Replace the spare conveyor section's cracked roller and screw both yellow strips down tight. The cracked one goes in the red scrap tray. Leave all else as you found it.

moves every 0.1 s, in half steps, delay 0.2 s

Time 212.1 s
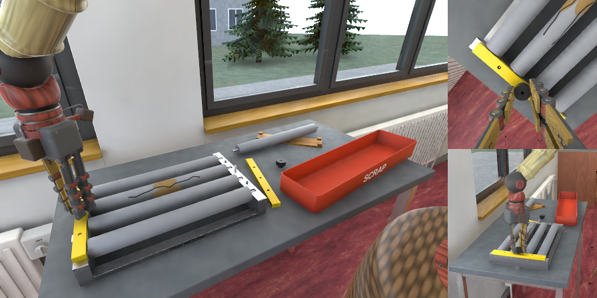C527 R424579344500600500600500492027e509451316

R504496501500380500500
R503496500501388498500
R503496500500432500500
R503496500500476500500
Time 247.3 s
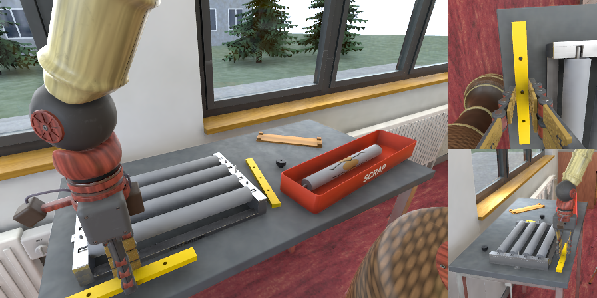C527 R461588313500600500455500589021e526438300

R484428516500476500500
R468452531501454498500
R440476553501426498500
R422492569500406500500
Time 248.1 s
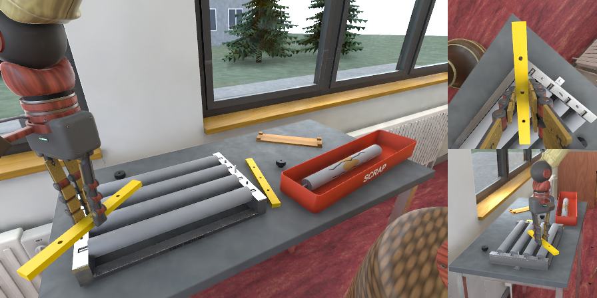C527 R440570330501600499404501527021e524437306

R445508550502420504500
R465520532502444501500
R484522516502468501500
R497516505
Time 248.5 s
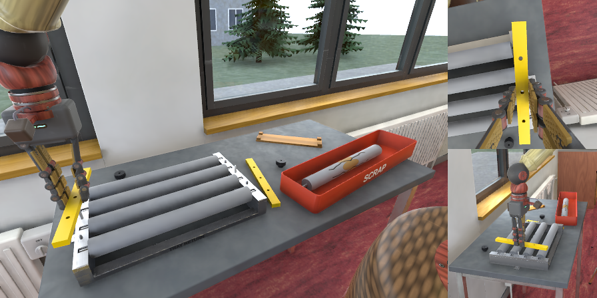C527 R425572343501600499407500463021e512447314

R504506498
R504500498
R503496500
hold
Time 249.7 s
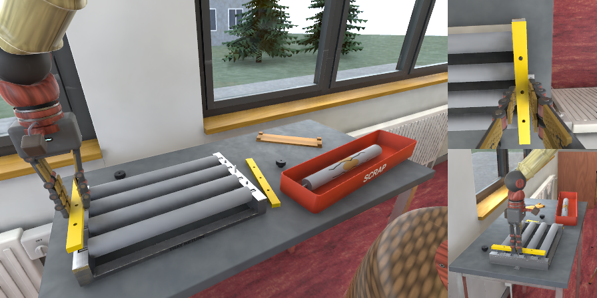C527 R424578344500600500411500454021e509452316

R503514500
R503512500
R503512500
R503510500
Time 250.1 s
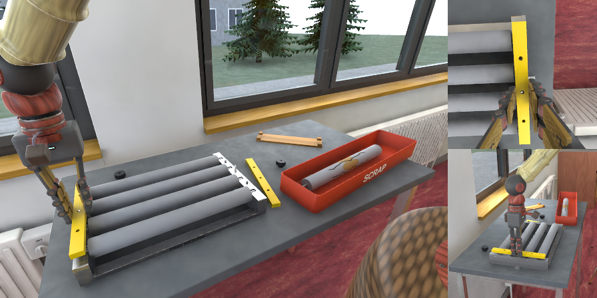C527 R424583344500600500411500454021e507454316

R503506500
hold
hold
R503500500502500501512
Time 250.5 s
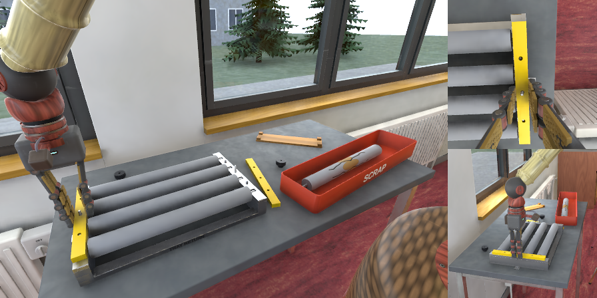C527 R424584344500600500411500454021e506455316

R503498500
hold
hold
hold
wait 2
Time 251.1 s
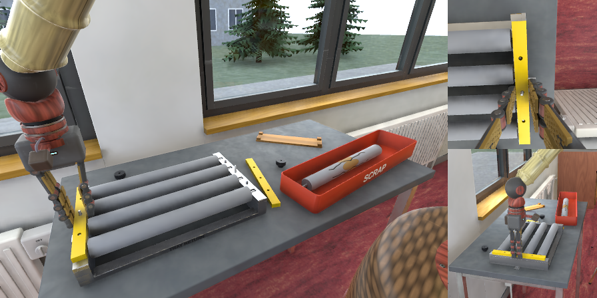C527 R424585344500600500411500454030e506455316

R504494501
hold
hold
hold
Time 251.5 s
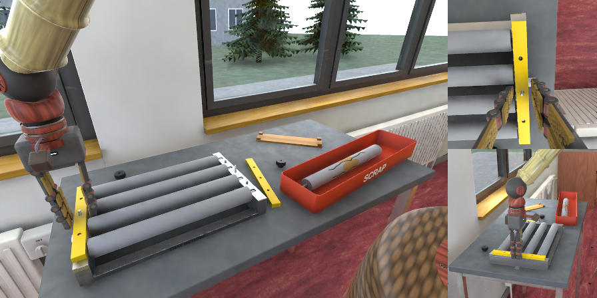C527 R424584344500600500411500454033e507455316

R503484500
R503470500500500500510
R503450500
R504438501500496500500
R503440507500480500500
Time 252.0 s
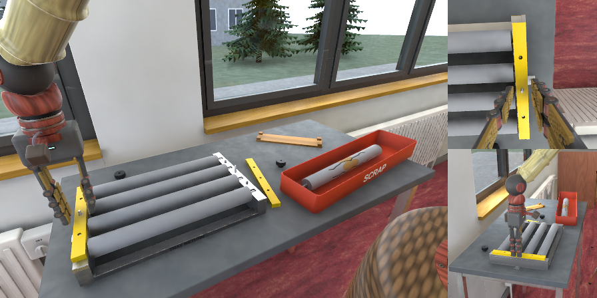C527 R424579344500600500411500454033e508452316

R502456514500460500500
R500478527500432500500
R500490542500408500500
R498496558501396498500
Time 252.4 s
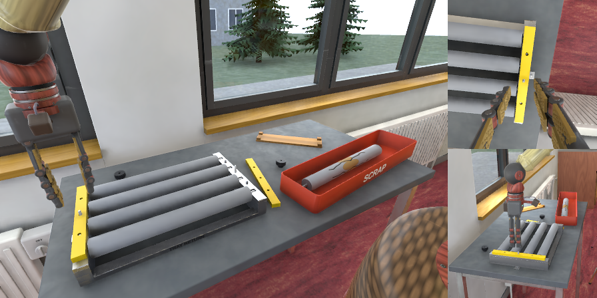C527 R424570347500600500423500436043e511448315

R498496569501394498500
R499496575500392500500
R501496579502392501500
R501496579502392501500
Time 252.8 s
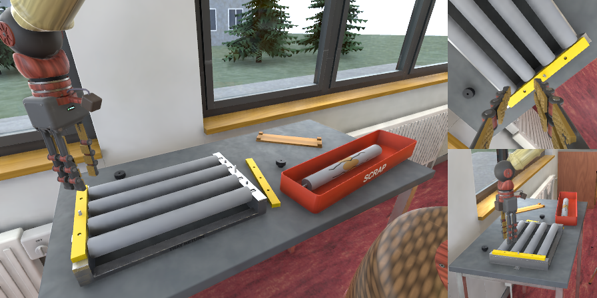C527 R423570360500600500490500400043e510452321

R498496579502392501500
R498496579502392501500
R499498578503392500500
R498502572503392500500
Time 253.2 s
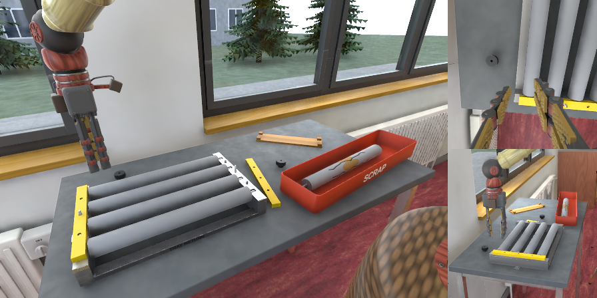C527 R422570377500600499566499425043e508457330

R499508563502394501500
R500522552502394501500
R501532540502400501500
R500530524502422501500
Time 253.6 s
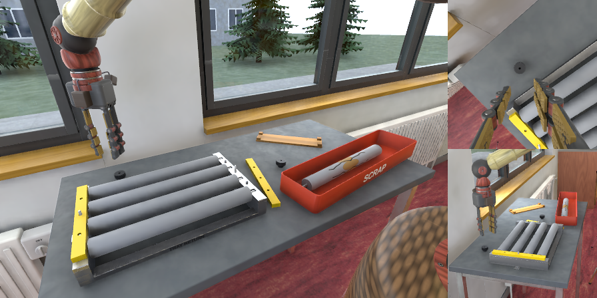C527 R421572393500600499600500495043e506466339

R502518514502450501500
R504506505502476501500
hold
hold
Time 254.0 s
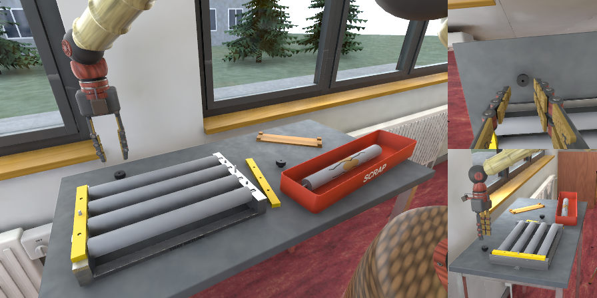C527 R420578398500600500590500545043e504472343

hold
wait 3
R504496498
hold
hold
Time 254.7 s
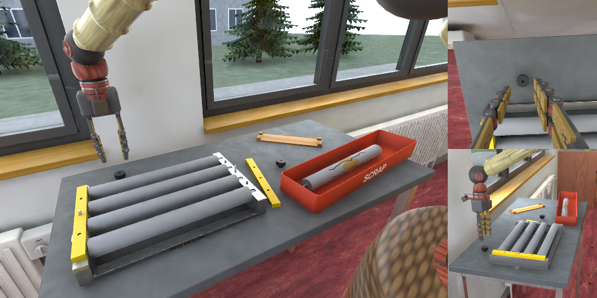C527 R420578398500600500589500545043e504472343

hold
R503510502
R502524504500498500500
R503544502
R503552500
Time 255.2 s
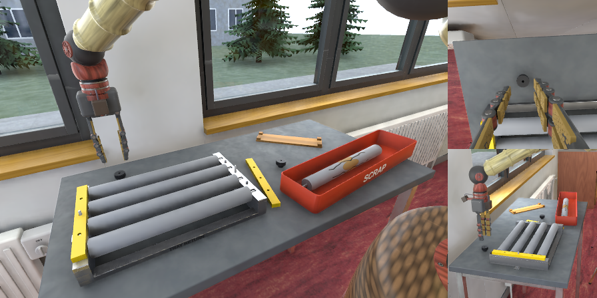C527 R420580398500600500589500545043e503474344

R504550498
R503536500500500503476
R504524501
R506512499
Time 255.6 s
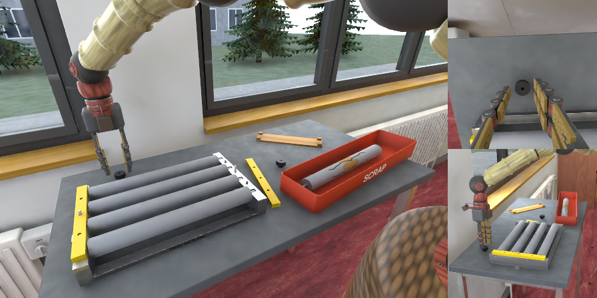C527 R420590398501600500589500546043e502479345

R503502500
hold
hold
hold
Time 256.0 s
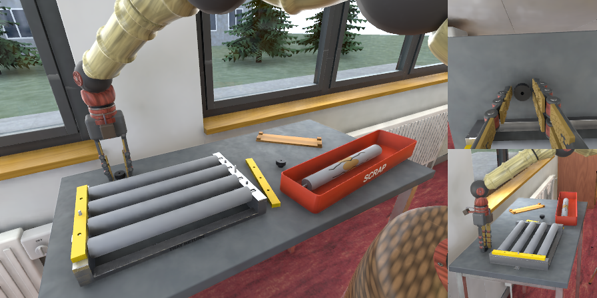C527 R420594398500600500589500546035e502481345

hold
hold
R504484498
R504470498
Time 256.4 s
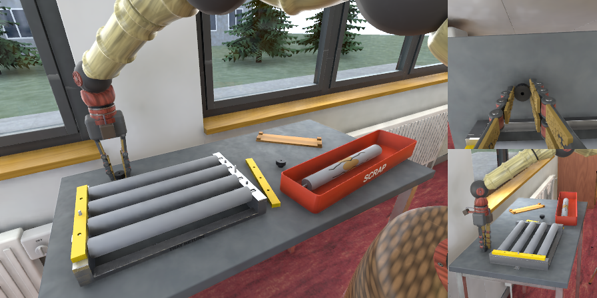C527 R420594398500600500589500546028e502481345

R503444500
R504426498
R505412493
R506414485498496499500
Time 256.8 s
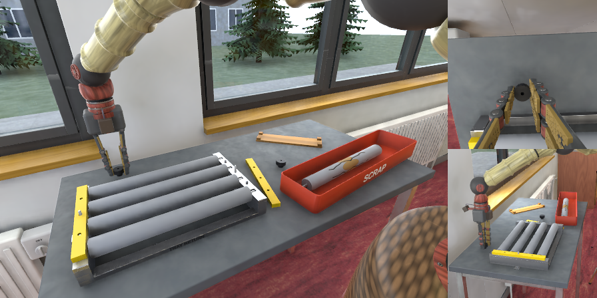C527 R420589398499600500589501546027e503477344

R506432460498490499500
R508458430500484500500
R510480399501474498500
R511490380501466498500
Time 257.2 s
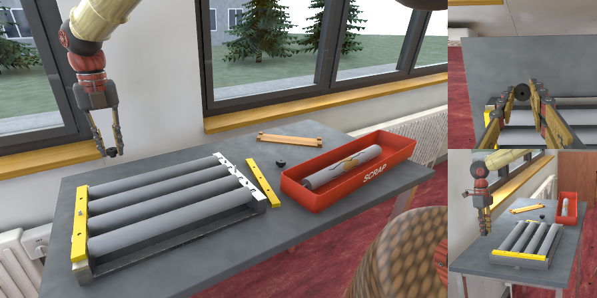C527 R421571392499600500586501550027e507463338

R511496373498460499500
R510496375498458499500
R510498385498462499500
R509500396497470500500
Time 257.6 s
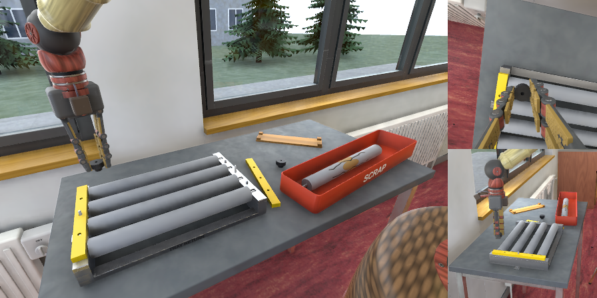C527 R422570369500600501573500568027e509455327

R508508423497478500500
R507516449498486499500
R505520476
R503516492499498502500
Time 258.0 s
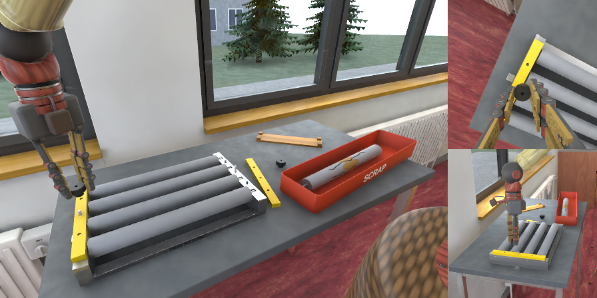C527 R424571347500600500555500584027e511449316

R504508501
hold
R503494500
hold
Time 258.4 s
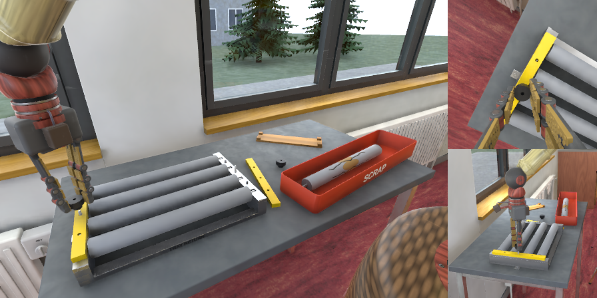C527 R424575344500600500552500585027e510450315

hold
hold
R503500500
R504502501
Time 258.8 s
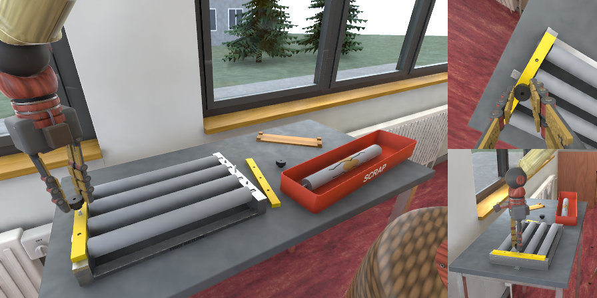C527 R424575344500600500552500585027e510450315

R504508501
R502510501
R503512500
R503510500
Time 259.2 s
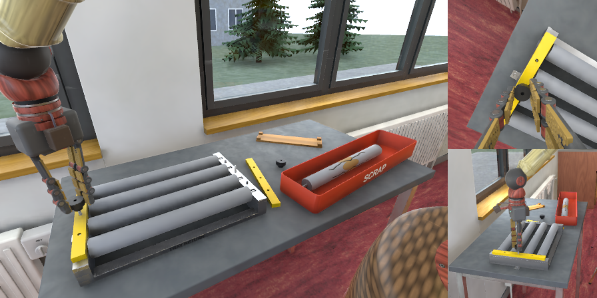C527 R424576344500600500552500585027e509450315

R503508500
R503504500
hold
hold
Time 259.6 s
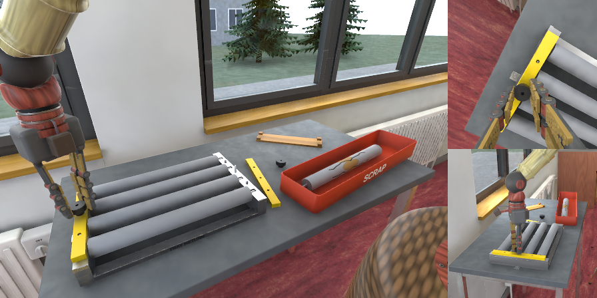C527 R424579344500600500552500585027e508452316

R503500500500550500500
R503498500500600500500
R503498500500618500500
R503498500499620502500
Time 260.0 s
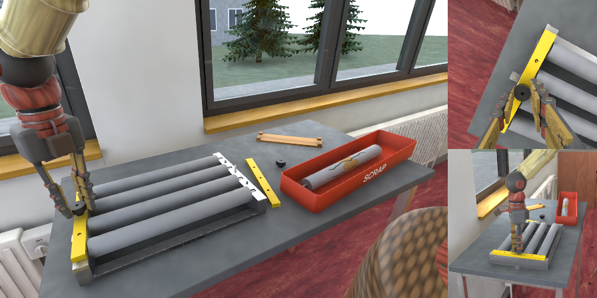C527 R424579344500600500564500577027e508452316

R503498500499620502500
R503498500497620500500
R503498500499620502500
R503498500499620502500
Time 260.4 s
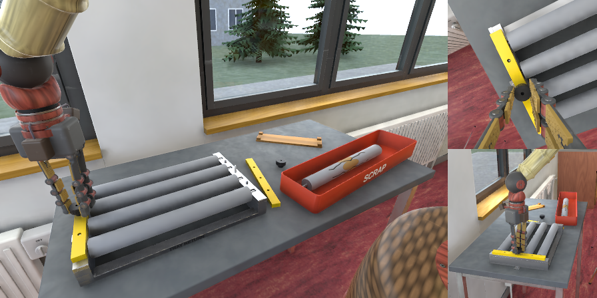C527 R424579344500600500599500487027e508452316

R503498500499620502500
R503498500499620502500
R503498500499620502500
R501498498499620502500
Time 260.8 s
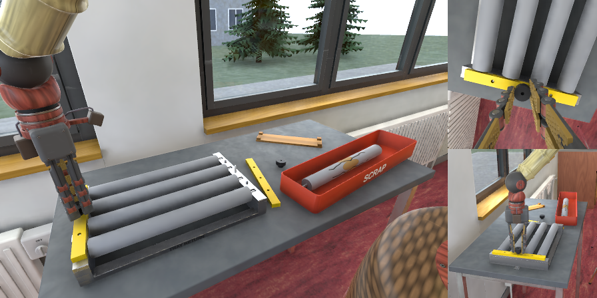C527 R424579344500600500561500421027e508452316

R501498498498618503500
R503498500499618504500
R503498500499620502500
R501500498499620502500
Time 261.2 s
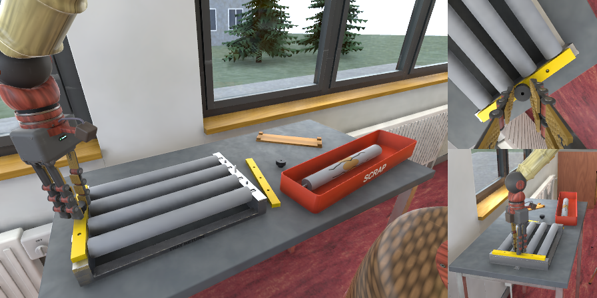C527 R424579344501600500476500403027e508452316

R503500500499620502500
R503500500498620503500
R503500500500618503500
R503500500500618503500
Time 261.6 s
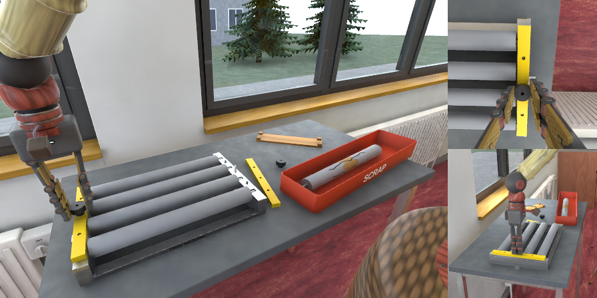C527 R424579344501600500405501469027e508452316

R503500500500620503500
R503500500500620503500
R503500500500620503500
R503500500500620503510
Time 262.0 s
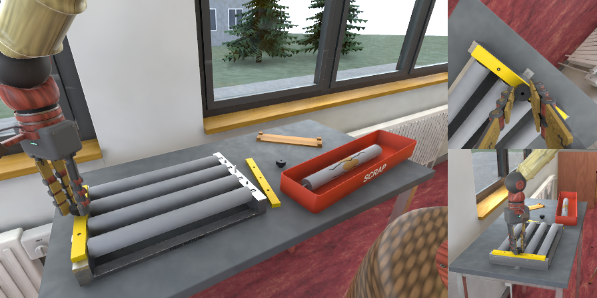C527 R424579344501600500417501555027e508452316

R503500500500618503509
R503500500500610503500
R503500500502570501500
R504496501502526501500
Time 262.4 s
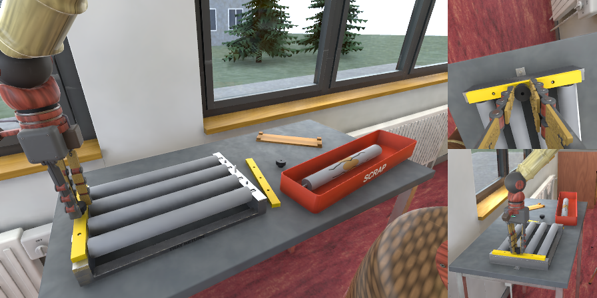C527 R424579344501600499480501598028e508452316

hold
hold
R503496500
hold
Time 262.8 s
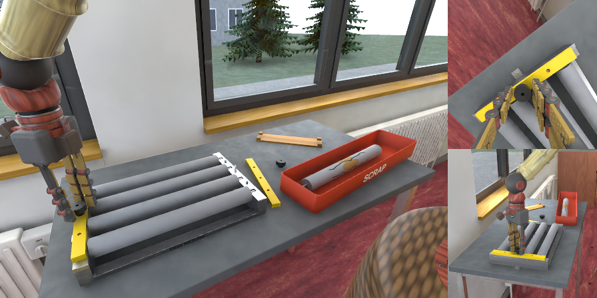C527 R424580344500600500511500599036e508452316

hold
hold
R503494500500450500500
R503494500500400500500
R503494500500382500500
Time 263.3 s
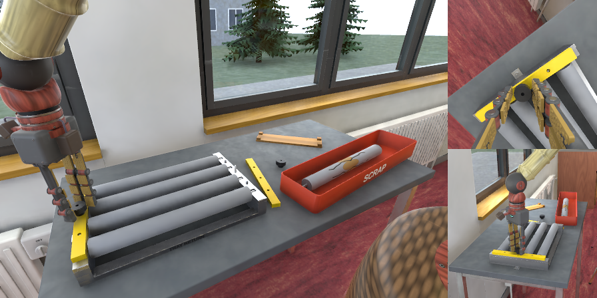C527 R424580344500600500507500600036e508452316

R504494501500380500500
R504496501500380500500
R503496500500382500500
R503496500502382501500
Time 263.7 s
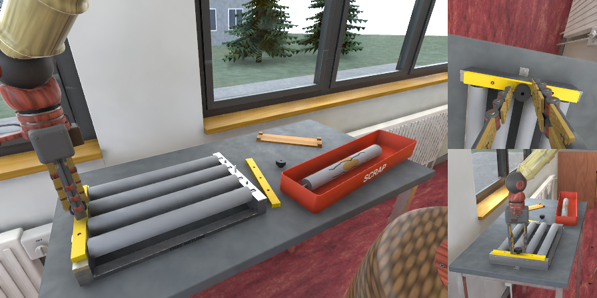C527 R424579344500600500420500560036e508452316

R503496500502380501500
R503496500501380498500
R503496500501382498500
R503496500500382500500
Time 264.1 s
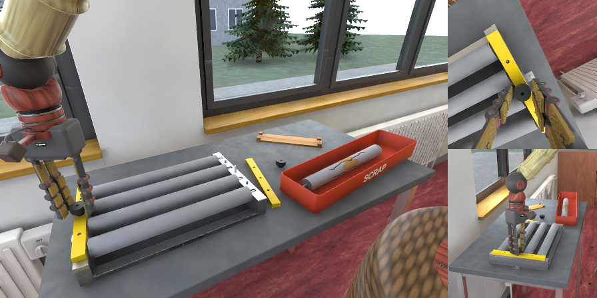C527 R424579344500600500401500485036e509452316

R504496501500380500500
R504496501502380501500
R503496500502380501500
R503496500500382500500
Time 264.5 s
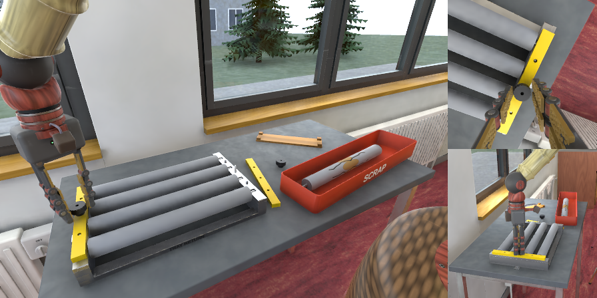C527 R424579344500600500450500414036e508452316

R502496501501382498500
R503496500503380500500
R503496500502380501500
R503496500500382500500
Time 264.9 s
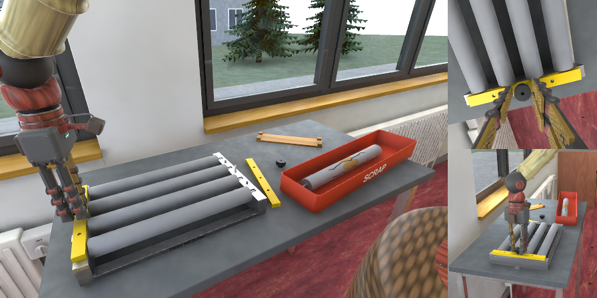C527 R424579344500600500536500407036e508452316

R503496500500382500500
R503496500500380500500
R503496500502380501500
R503496500502382501500
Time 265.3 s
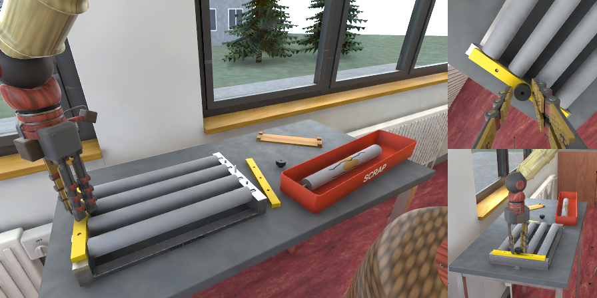C527 R424579344500600500598500481036e508452316

R504496498501382498483
R503496500501380498500
R503496500500388500500
R504496501500430500500
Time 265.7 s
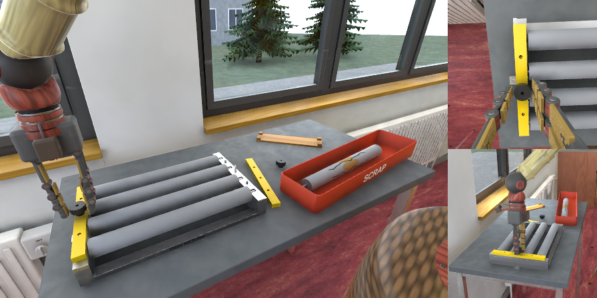C527 R424579344500600500576500565036e508452316

R504496501
hold
hold
hold
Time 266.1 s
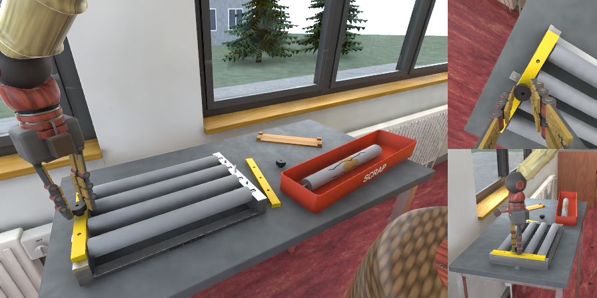C527 R424579344500600500552500585028e508452316

hold
R503496500499550502500
R503496500499600502490
R503496500499618502500
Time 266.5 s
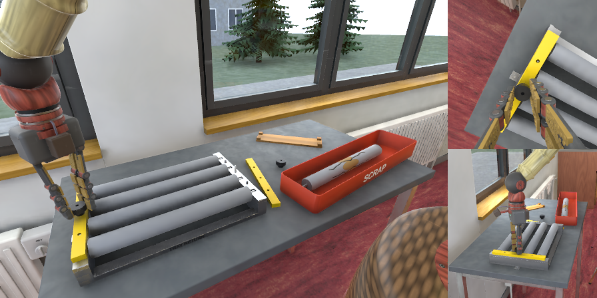C527 R424579344500600500556500583027e508452316

R503496500499618502500
R503496500499618502500
R503496500499618502500
R503496500499620502500
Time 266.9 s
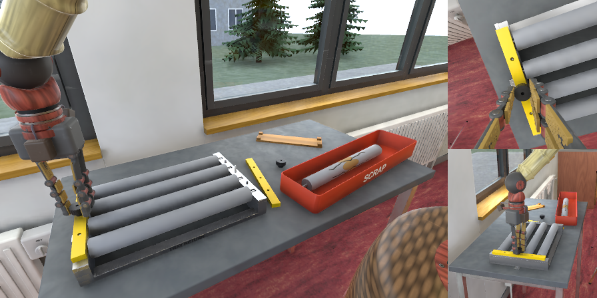C527 R424579344500600500600500498027e508452316

R503496500499620502500
R503496500499620502500
R503496500499620502500
R503496500500618503500
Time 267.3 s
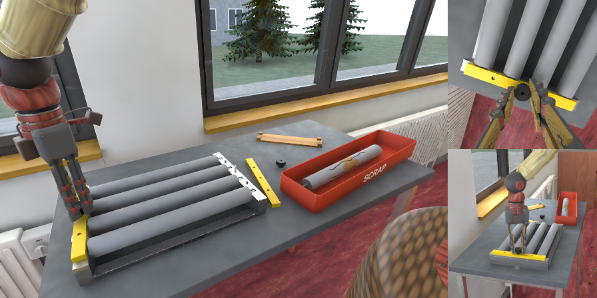C527 R424579344501600500569499428027e508452316

R503496500500618503500
R503496500499620502500
R503496500499620502500
R503496500500620503500
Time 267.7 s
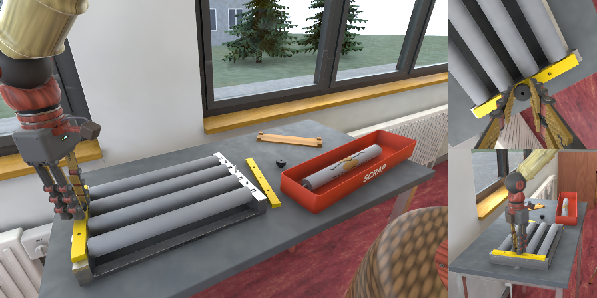C527 R424579344501600500476500403027e508452316

R503496500500618503500
R503496500499618502500
R503496500499620502500
R503496500499620502500
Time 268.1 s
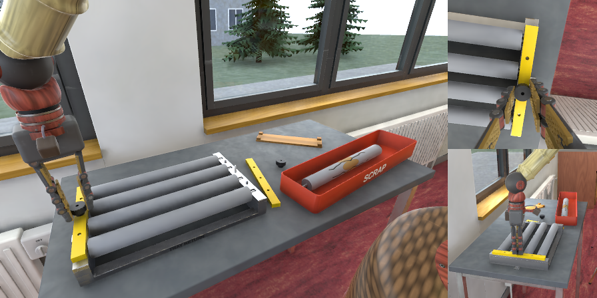C527 R424579344500600500414500448027e508452316

R503496500499620502500
R503496500499620502500
R503496500499618502500
R503496500500618503500
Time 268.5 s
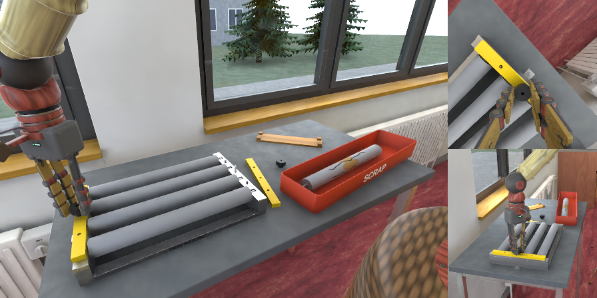C527 R424580344501600500406501535027e508452316

R503496500500620503510
R503496500499620502500
R503496500499610502500
R503496500500570503500
